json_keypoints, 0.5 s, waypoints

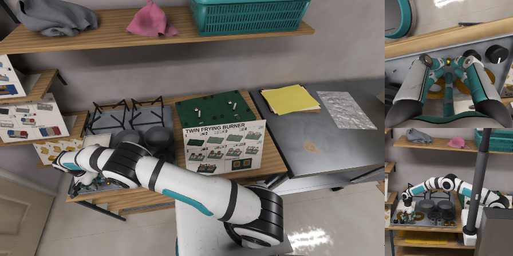R 358 636 43, 0 0 -100, 91 41 0, 23, tips 0 -20 146, 17 -6 146, 11 16 146, -11 15 146, -18 -6 146. Base. Camera 14 181 895, 59 -8 -81, -14 -99 0
{"arm": {"points": [358.0, 636.7, 162.5, 338.2, 627.4, 42.6, 377.2, 645.1, 42.4], "thumb": [0.0, -20.3, 146.1], "index": [17.5, -5.7, 146.1], "middle": [11.3, 15.7, 146.0], "ring": [-10.9, 15.1, 146.0], "little": [-17.5, -5.9, 146.1]}, "base": [0.0, 0.0, 0.000]}

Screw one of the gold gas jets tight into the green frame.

{"arm": {"points": [354.6, 636.4, 139.6, 336.7, 628.2, 19.6, 371.9, 644.0, 19.5], "thumb": [0.0, -17.1, 146.4], "index": [13.7, -4.9, 146.9], "middle": [8.8, 12.5, 146.4], "ring": [-8.5, 12.3, 146.4], "little": [-13.8, -4.7, 146.9]}, "base": [0.0, 0.1, 0.000]}
